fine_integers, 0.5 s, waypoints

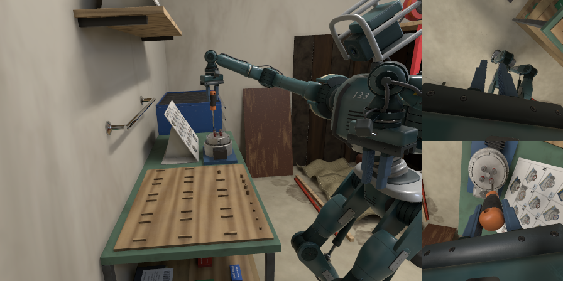R 487 -568 313, 1 -3 -100, 93 36 0, 33. L 298 361 266, -1 0 -100, 30 -95 -1, 21. Base. Camera 703 823 536, -13 -94 -30, -99 16 -5
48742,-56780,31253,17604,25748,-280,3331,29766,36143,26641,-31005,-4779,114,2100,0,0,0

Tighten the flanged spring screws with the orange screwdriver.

48570,-56377,30493,19272,24545,-345,2683,29755,36145,26637,-31006,-4777,111,2100,8,-6,-2
